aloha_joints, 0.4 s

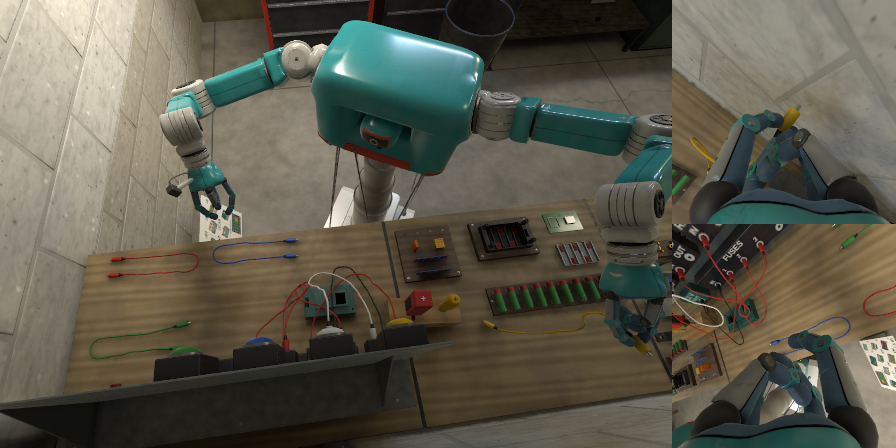R joints 53 62 -17 106 -95 88 1, 517 -279 1107, 43 42 -80, -57 -56 -60, 0, tips 0 22 80, 15 0 123, 0 -7 98, -15 0 123. L joints 115 98 -88 102 -116 76 61, 525 537 1290, 73 46 -51, 44 27 86, 0, tips 0 -22 80, 10 0 122, 0 7 98, -12 0 123. Torso joints 443. Base. Camera 765 112 1860, -39 -15 -91, -37 93 1
[2.008, 1.706, -1.536, 1.787, -2.017, 1.323, 1.066, 0.00, 0.000, -0.022, 0.080, 0.010, 0.000, 0.122, 0.000, 0.007, 0.098, -0.012, 0.000, 0.123, 0.924, 1.084, -0.299, 1.850, -1.664, 1.533, 0.024, 0.00, 0.000, 0.022, 0.080, 0.015, 0.000, 0.123, 0.000, -0.007, 0.098, -0.015, 0.000, 0.123, 0.443, 0.000, 0.000, 0.000]

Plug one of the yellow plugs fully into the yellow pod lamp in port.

[2.093, 1.666, -1.455, 1.788, -1.955, 1.443, 1.014, 0.00, 0.000, -0.023, 0.085, -0.005, 0.000, 0.113, 0.000, 0.017, 0.087, 0.001, 0.000, 0.117, 0.923, 1.084, -0.299, 1.849, -1.664, 1.533, 0.023, 0.00, 0.000, 0.024, 0.085, 0.015, 0.000, 0.123, 0.000, -0.017, 0.087, -0.015, 0.000, 0.123, 0.443, 0.000, 0.000, 0.000]
